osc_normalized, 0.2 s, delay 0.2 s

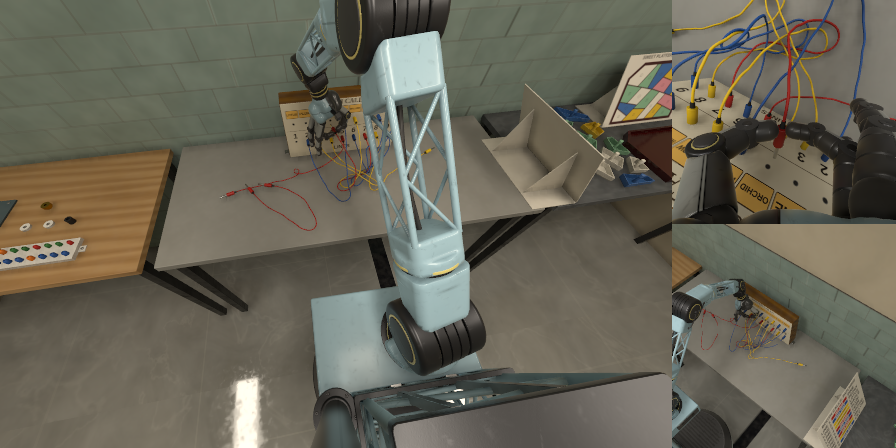R 799 82 166, 7 -28 -96, -35 89 -29, 7, tips 0 -19 157, 30 95 176, 0 12 159, -30 94 176. Base. Camera 8 193 781, 52 -8 -85, -14 -99 0

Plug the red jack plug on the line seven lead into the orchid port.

[0.009, 0.010, -0.004, 0.002, -0.037, -0.063, 1.00, 0.000, 0.000, 0.000, 0.000, 0.000, 0.000, 0.000, 0.000, 0.000, 0.000, 0.000, 0.000, 0.000, 0.000, 0.000]
